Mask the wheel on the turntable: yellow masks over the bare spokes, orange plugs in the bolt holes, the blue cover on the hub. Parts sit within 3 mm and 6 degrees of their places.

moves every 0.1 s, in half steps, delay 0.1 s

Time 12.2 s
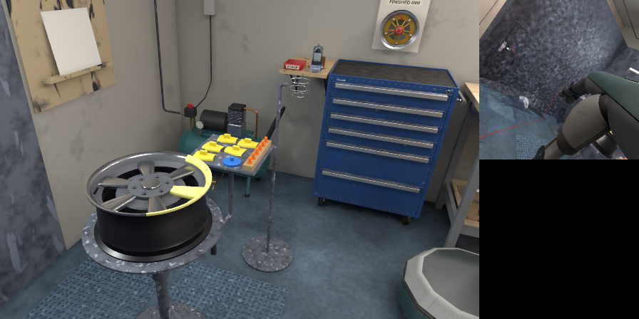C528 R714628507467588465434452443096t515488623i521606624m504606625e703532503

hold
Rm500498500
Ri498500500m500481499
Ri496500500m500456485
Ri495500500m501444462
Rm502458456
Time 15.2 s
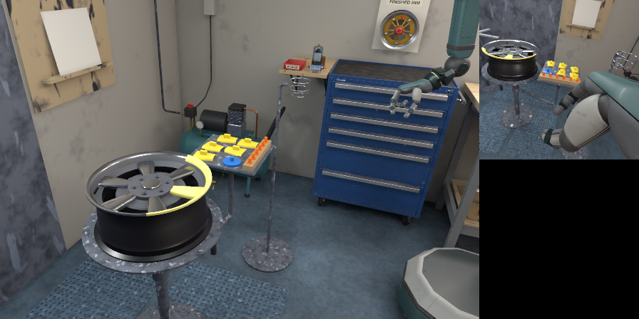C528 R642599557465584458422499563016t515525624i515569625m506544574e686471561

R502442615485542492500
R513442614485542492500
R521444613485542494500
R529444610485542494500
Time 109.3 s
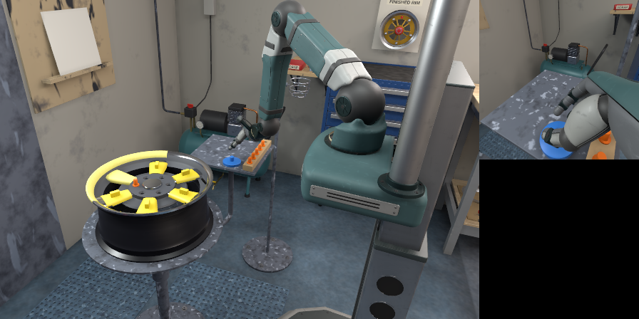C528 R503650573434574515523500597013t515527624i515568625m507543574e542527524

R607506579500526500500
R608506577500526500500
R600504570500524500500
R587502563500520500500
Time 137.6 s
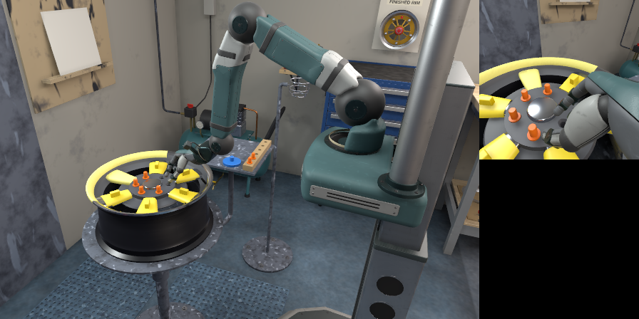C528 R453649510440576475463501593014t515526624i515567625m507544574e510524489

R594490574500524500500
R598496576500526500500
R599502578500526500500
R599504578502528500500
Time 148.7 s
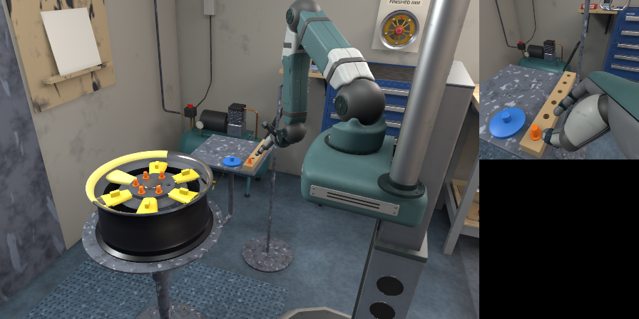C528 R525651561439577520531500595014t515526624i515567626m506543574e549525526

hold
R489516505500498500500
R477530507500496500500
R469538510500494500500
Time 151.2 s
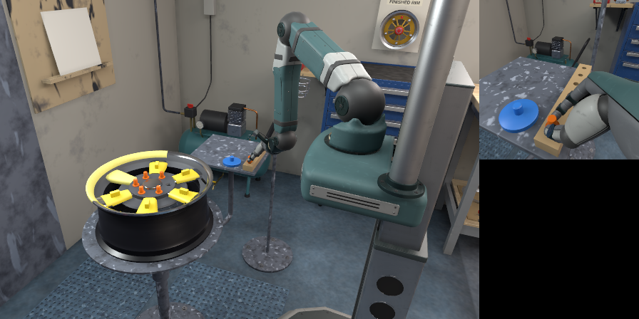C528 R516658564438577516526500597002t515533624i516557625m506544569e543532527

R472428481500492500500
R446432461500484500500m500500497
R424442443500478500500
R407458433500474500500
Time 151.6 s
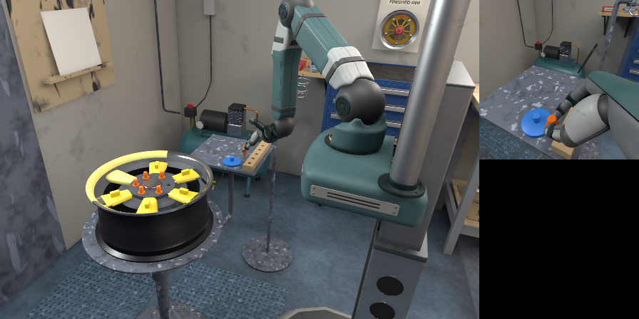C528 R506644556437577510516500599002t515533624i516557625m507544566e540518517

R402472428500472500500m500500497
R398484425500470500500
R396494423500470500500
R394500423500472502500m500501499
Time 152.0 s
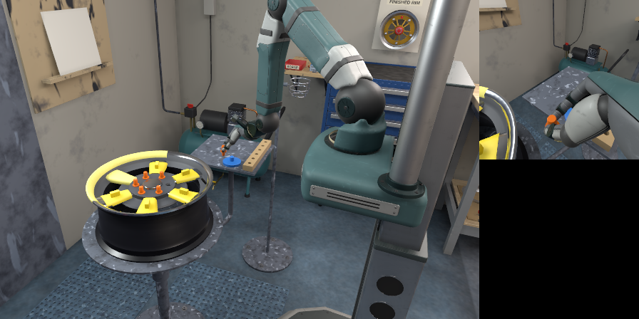C528 R483640539436577495492500600002t515533624i516557625m507544563e531515506

R396508423500472502500
R400516424500472500500
R404522428500474500500
R417526438498480500500
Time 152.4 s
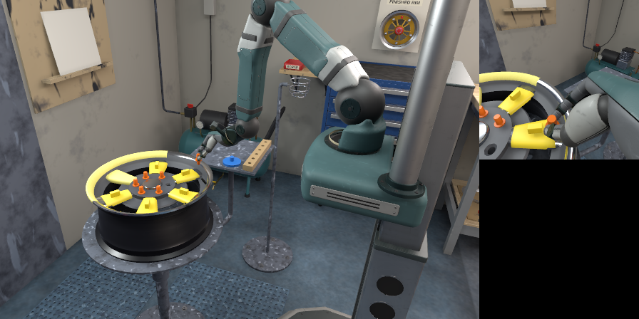C528 R463644523438577483473500596003t515533624i516557625m507545563e520518497

R432526448498484502500
R450524462500488502500
R465520474500492500500
R482512486500496500500
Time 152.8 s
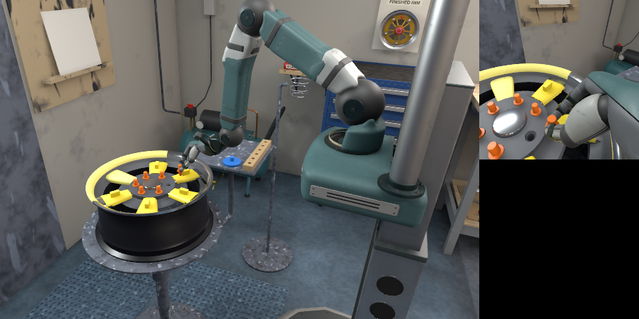C528 R453649516440577478466501594003t515533624i516557625m507545563e513524493

hold
hold
hold
R485502494500498502500
R469508490500496502500
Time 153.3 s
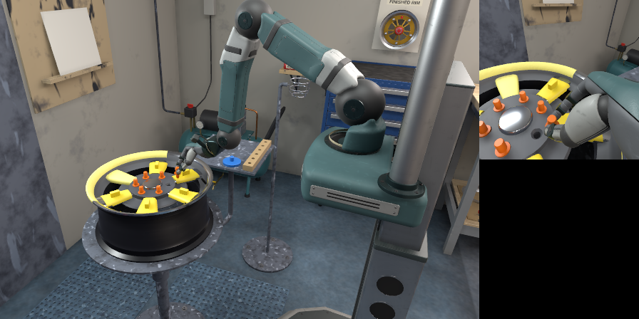C528 R453649516440576478466500594003t515533624i516557625m507545563e512525493

R463516488500494502500
R467522490
R481526494
R492530497
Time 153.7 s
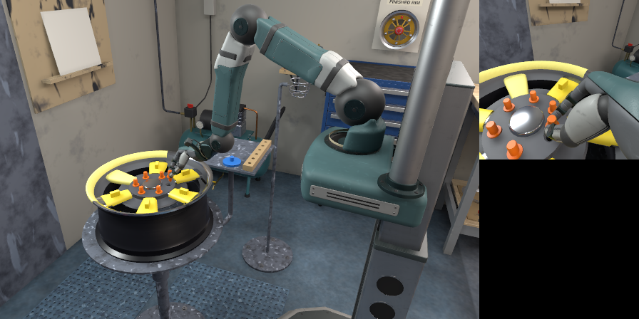C528 R445653513439576475462500593003t515533624i516557625m507545563e508530491

R500528500
R502524500
R500514500
hold
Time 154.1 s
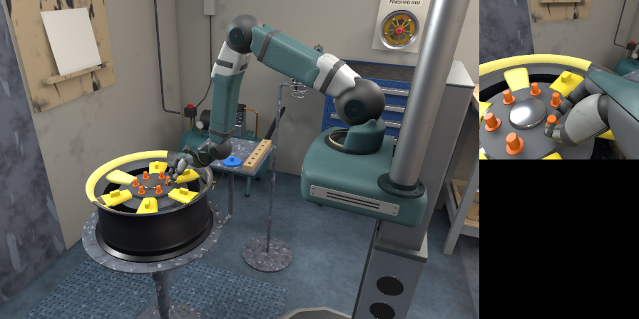C528 R445658513439575475462500593003t515533624i516557625m507545563e506534492

hold
R502500500500500500500
Rt502509497i502491497
Rt500503499i500497499
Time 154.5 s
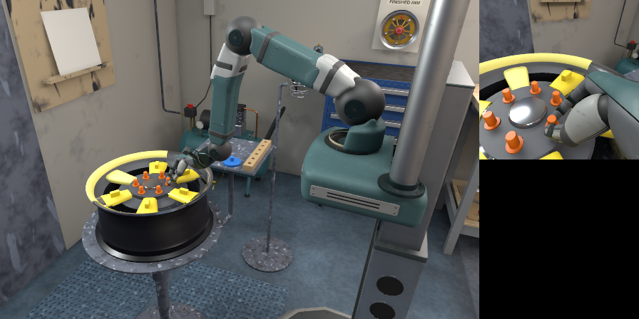C528 R445658513439575475462500593003t515533624i516557625m507545563e506535492

Rt500499500i500501500
Rt500497500i499503500
Rt500495500i500505500
Rt500490500i499512500m500498503
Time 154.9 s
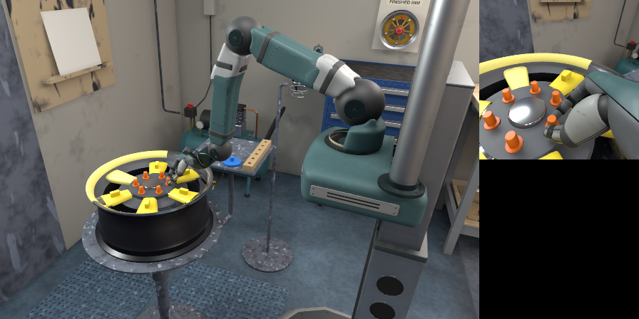C528 R445658513439575475462500593006t515531624i516559625m507545563e506535492

Rt500493500i499510500m500499504
Rt500497500m500499508
Ri500502500
Rm500500503
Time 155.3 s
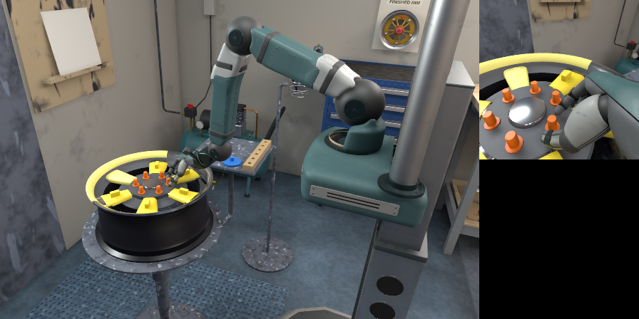C528 R445658513439575475462500593018t515524624i515570625m507543570e506535492

R500498502m500500502
R506482503m500500502
R515464508500502500500
R531456524500508500500m499500502
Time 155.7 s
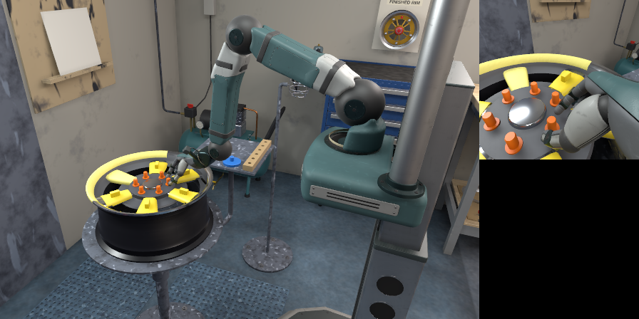C528 R446656514439576476463500593017t515524624i515570625m507543572e508531492

R550458540500512500500
R568468558500518500500
R580480572500522500500
R587492581500526500500
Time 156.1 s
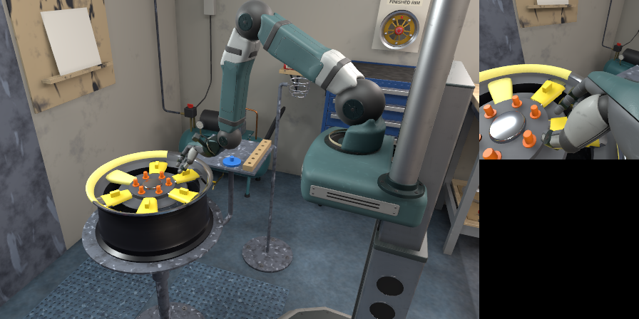C528 R458648524437575482473500596017t515524624i515570625m506543573e516524498

R589498585500526500500
R591506585500528500500
R590510587500528500500
R590514587500528500500
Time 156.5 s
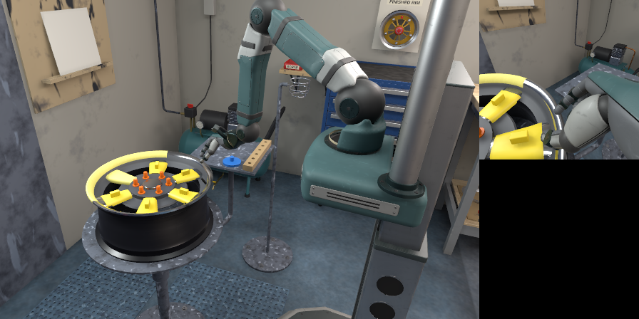C528 R476648541434575494492500600017t515524624i515570625m506543573e525524509

R591514585500526500500
R589516583502526500500
R585518581500524500500
R574518571500522498500
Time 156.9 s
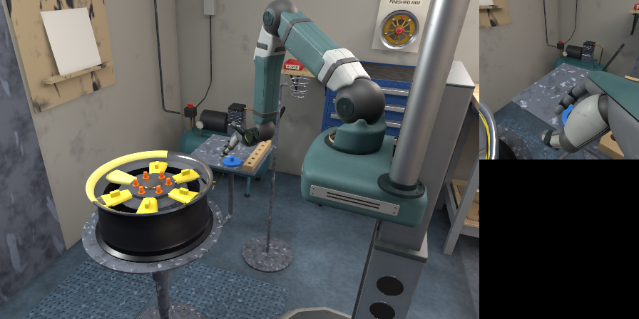C528 R496652561434575508513500599017t515524624i515570625m506543573e535527519

R564516558500518500500
R549514544500514500500
R534508532500510500500
R520504518
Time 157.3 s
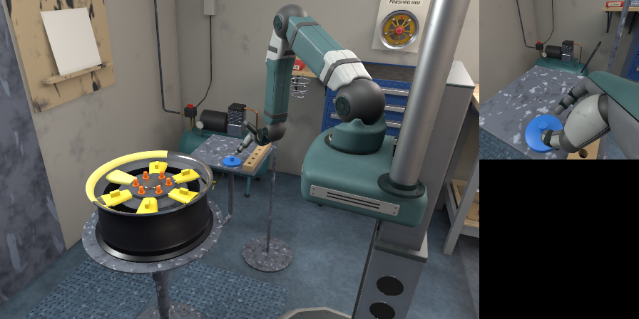C528 R506655571435575515523501597017t515524624i515570625m506543573e541530525

hold
hold
hold
R490514503500498500500
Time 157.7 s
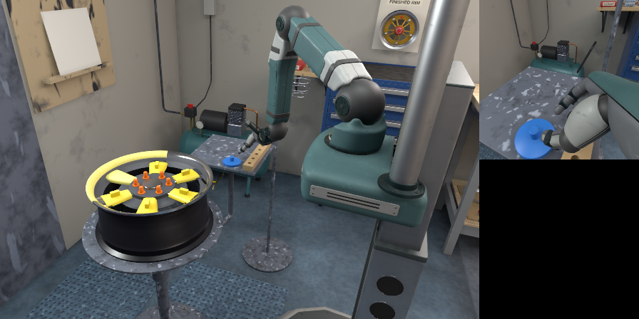C528 R507655572436575516524501597017t515524624i515570625m506543573e542530525

R475530505500496500500
R467540506500494500500
R467540506500494500500
R471534507500494500500
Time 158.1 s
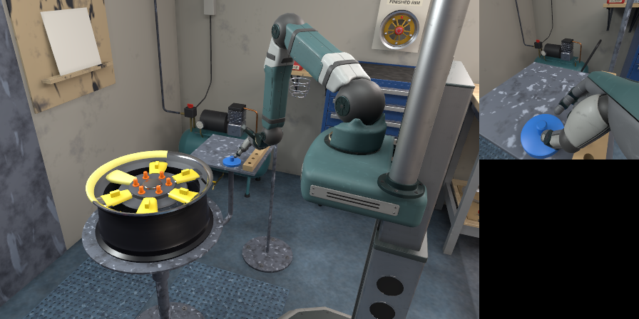C528 R500663573435575513520500598017t515524624i515570625m506543573e538537527

R477526505
R486514502
hold
hold
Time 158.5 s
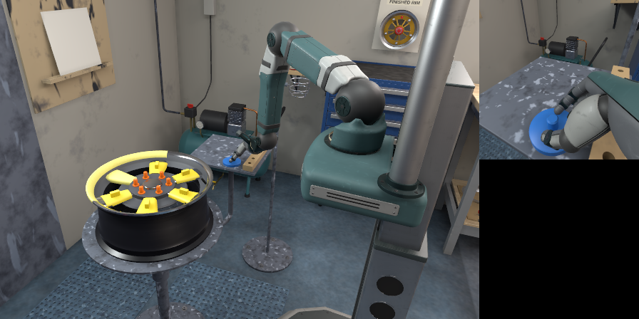C528 R498666574435575512519501598017t515524624i515570625m506543573e536541527

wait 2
Rt500504500i500495500
hold
Rt500504500i500495500
Rt500504500i500494500
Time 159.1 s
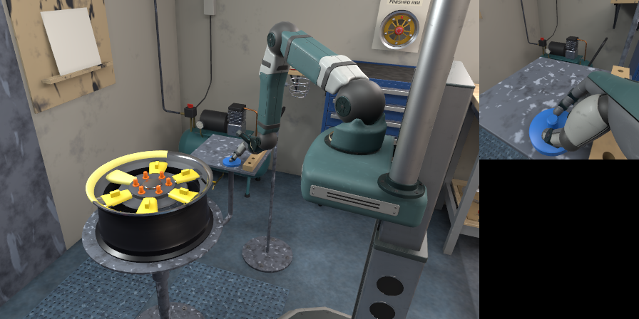C528 R498666574435575512519501598011t515528624i515565626m506543573e536541527

Rt500504500i500495500
Ri500494500
Rt500504500i501494500
Rt500501500i500497499
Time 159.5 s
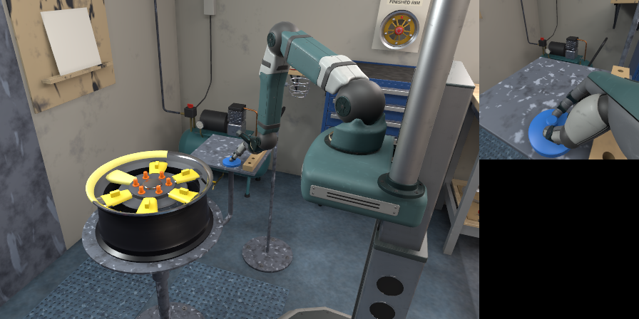C528 R498666574435575512519501598006t515531624i516561626m506543574e536541527

Rt500507498i501493497m500500499
Rt501512496i502489495m501500497
R500496500t501513496i502488496
R498478498t501513496i502488496m500500497
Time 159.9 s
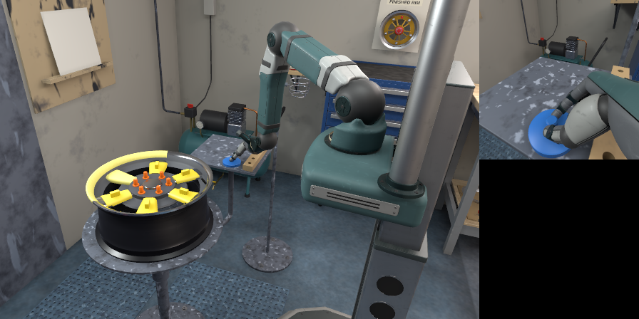C528 R498665574435575512519501598004t515532624i516559625m507543571e536541527

R495458495502498500500m500500497
R480440482502494500500m500500497
R464430465500490500500m500500497
R440430445498484500500
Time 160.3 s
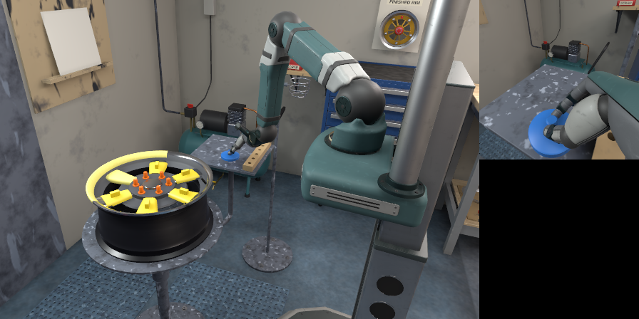C528 R493652569434575509514500599004t515532624i516559625m507544568e535530522

R422440426500478500500m500500497
R411454415500474500500
R406466412500474500500
R402476410500472500500m500501498
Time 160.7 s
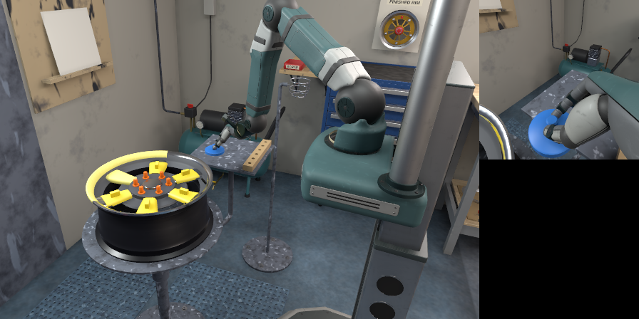C528 R477643553434575499498500600004t515532624i516559625m507544565e529521510

R402486406500472500500
R402494406498474500500
R400498408498474500500
R402506408500474500500
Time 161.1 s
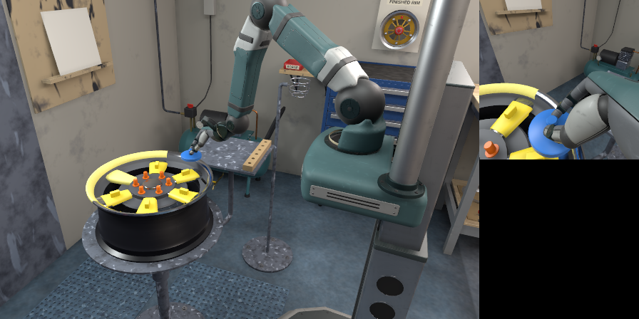C528 R456641534436575486478500598005t515532624i516559625m507545564e519520499

R408514410500476502500
R419518422500478502500
R431520433500482500500
R450520450500488500500
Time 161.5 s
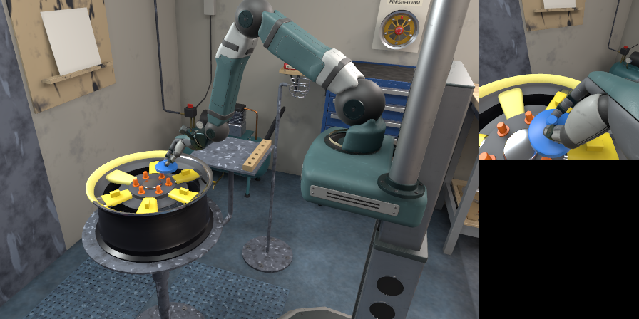C528 R439645517439575476463500593005t515532624i516559625m507545564e511525491

R466516466500492500500
R482508482500496500500
R493502493
hold
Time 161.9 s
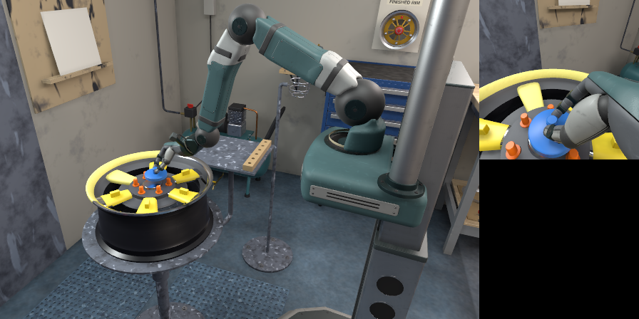C528 R435647513440575473459500591005t515532624i516559625m507545564e508527489

hold
R486508496500496498500
R475516493502494496500
R481526494
R492530497
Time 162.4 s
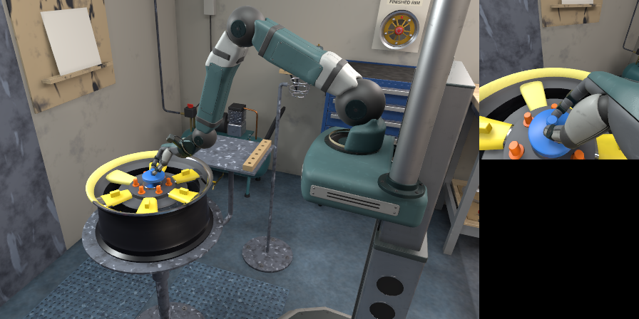C528 R431649512442576472457500590005t515532624i516559625m507545564e506531488

R498530500
R500524500500500500500
R500514500
hold
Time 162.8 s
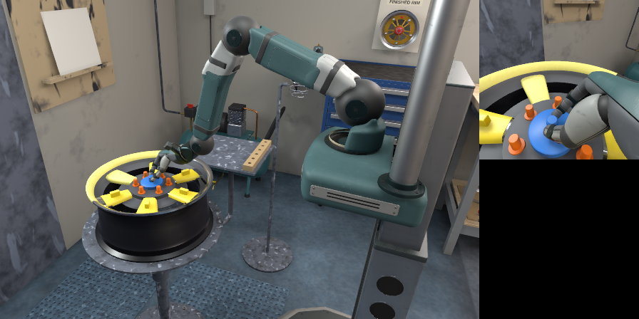C528 R431655511442577472457500590005t515532624i516559625m507545564e505535489

hold
hold
Rt501506498i501494498
Rt501500500i500499500
Rt500498500i500502500
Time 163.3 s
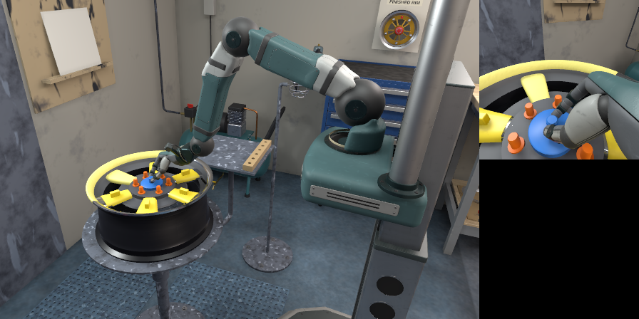C528 R431656511442577472457500590006t515531624i516560625m507545564e505535489

Rt500496500i500504500
Rt500493500i500509500m500500502
Rt499493500i499509500m500498504
Rt500496500i499506500m500499507
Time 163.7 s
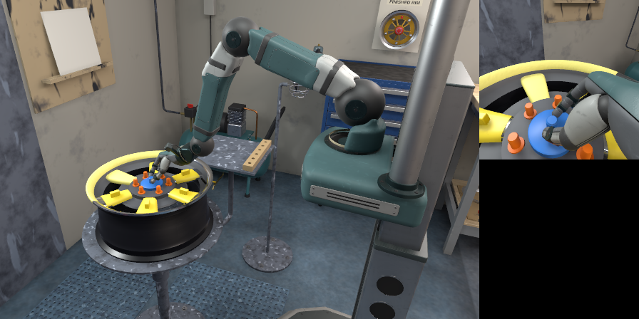C528 R431656511442577472457500590014t515526624i516566625m507544565e505535489

Rt500499500m500499507
R504490500m500500506
R510470503m500500502
R526450501496504498500m500501502
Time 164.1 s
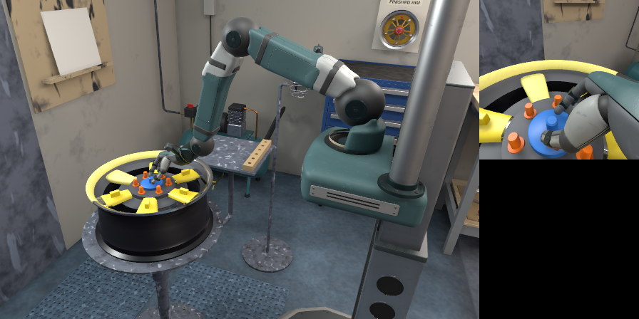C528 R432653512442577472457500590018t515524624i515570625m507543573e506532489

R551438496491508493500
R578438485485510488500
R602446474480514483500
R615458467478516481500
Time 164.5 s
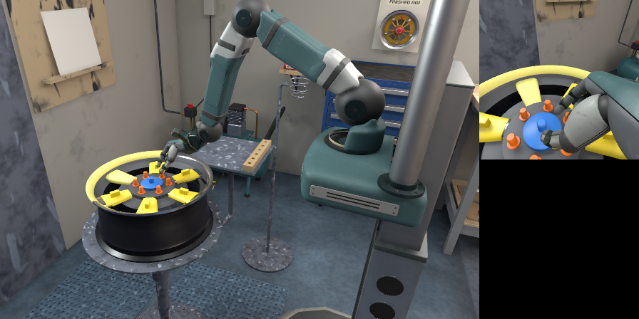C528 R444642510445578470463509592018t515524624i515570625m507544574e515515486

R621468464478516479500
R615474463480516482500
R601478468484514486500
R578482473489510491500
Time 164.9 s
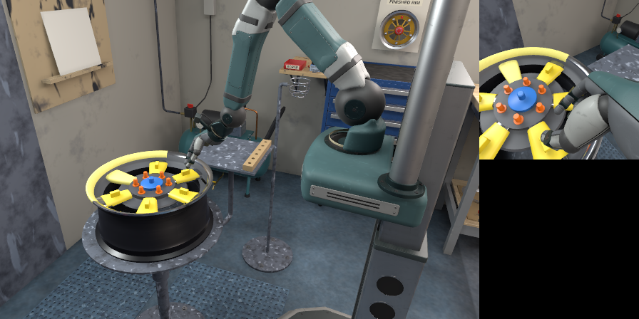C528 R469635502450579465476527593018t515524624i515570625m507544574e528502483

R557486481495506493500
R536490488
hold
R502500498
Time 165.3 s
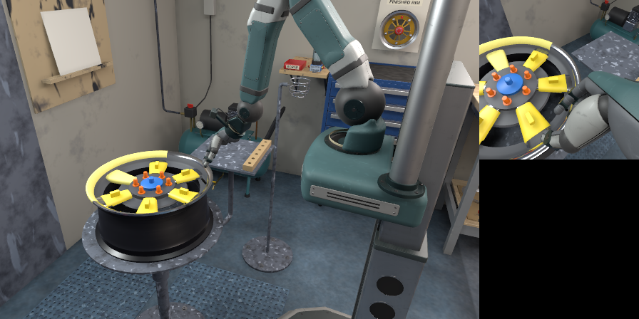C528 R480632499452580464481531593018t515524624i515570625m507544574e532498481

hold
hold
hold
hold
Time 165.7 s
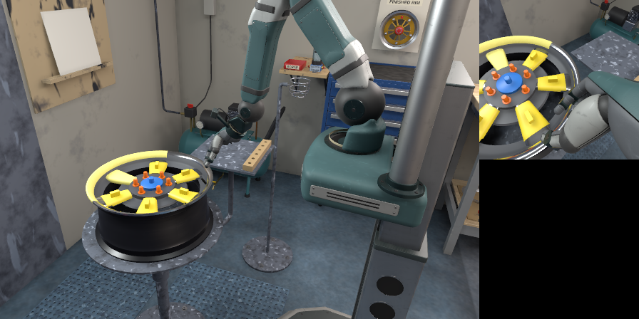C528 R480632499452580464481531593018t515524624i515570625m507544574e532498481

hold
hold
hold
hold
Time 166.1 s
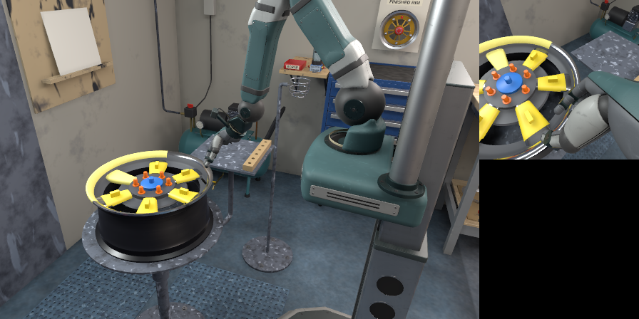C528 R479632499452580464481531593018t515524624i515570625m507544574e532498481

hold
hold
hold
hold
